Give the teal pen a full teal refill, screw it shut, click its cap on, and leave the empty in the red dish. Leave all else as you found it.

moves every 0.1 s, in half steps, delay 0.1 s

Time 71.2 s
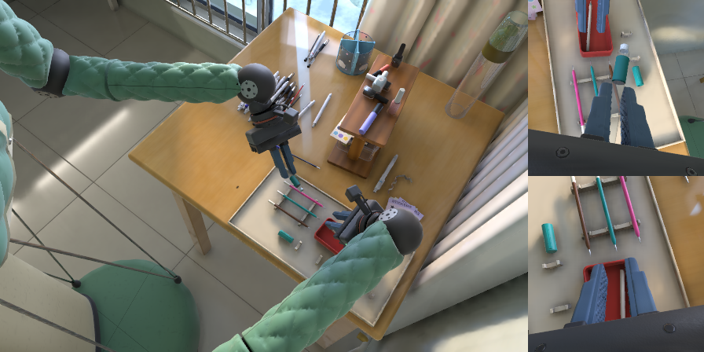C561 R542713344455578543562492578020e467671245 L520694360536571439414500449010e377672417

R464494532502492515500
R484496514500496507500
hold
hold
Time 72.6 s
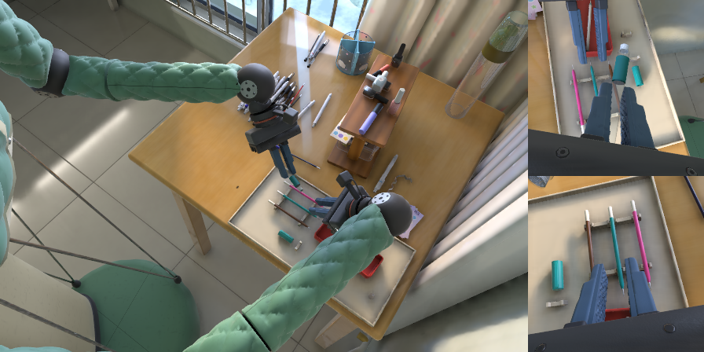C561 R536717350445573542559497581020e466671249 L520694360536571439414500449010e377672417

R499540497500504500500
R499534497
R499526497
R500518500
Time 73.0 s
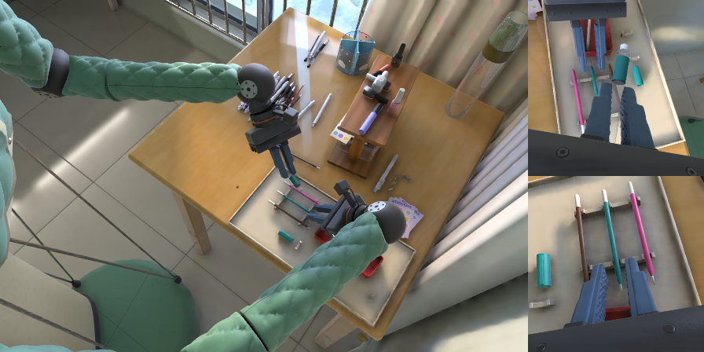C561 R536724350446573543560498580020e466671250 L520694360536571439414500449010e377672417

R498516499
R498508499
hold
R499498497
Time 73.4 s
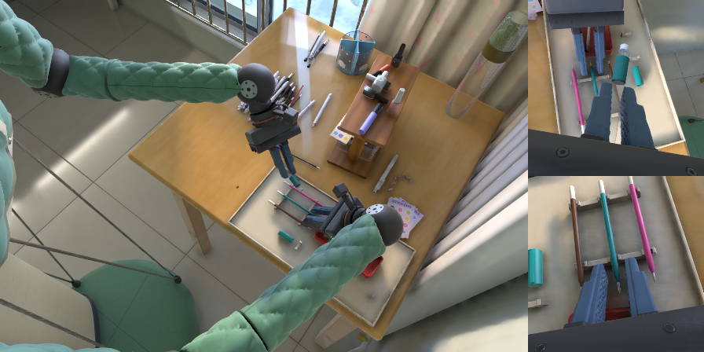C561 R536726350446573543560497580020e466671250 L520694360536571439414500449010e377672417

R499498497500500500492
hold
hold
R499496497501500498496
hold
